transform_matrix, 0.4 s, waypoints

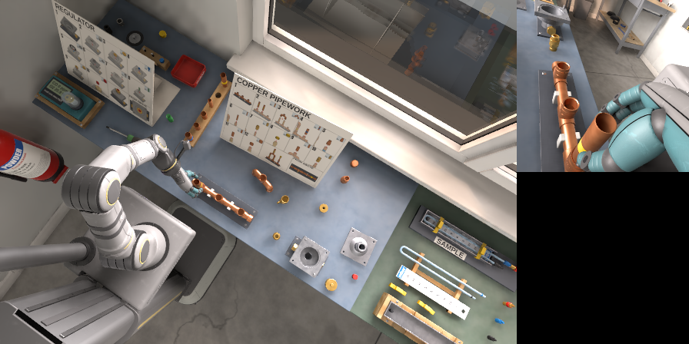R 314 -9 115, 26 -23 -94, -65 -76 0, 35, tips 12 15 104, 17 63 105, 3 63 105. Base. Camera 278 -262 1176, 17 9 -98, 54 -84 2
matrix: 0.709 -0.655 0.263 0.314 -0.614 -0.756 -0.229 -0.009 0.348 0.001 -0.937 0.115; gripper: 0.035; thumb: 0.012 0.015 0.104; index: 0.017 0.063 0.105; middle: 0.003 0.063 0.105
base: 0.000 0.000 0.000

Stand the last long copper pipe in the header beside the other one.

matrix: 0.785 -0.544 0.296 0.321 -0.508 -0.839 -0.195 0.010 0.355 0.002 -0.935 0.196; gripper: 0.038; thumb: 0.012 0.014 0.104; index: 0.018 0.065 0.105; middle: 0.003 0.065 0.105
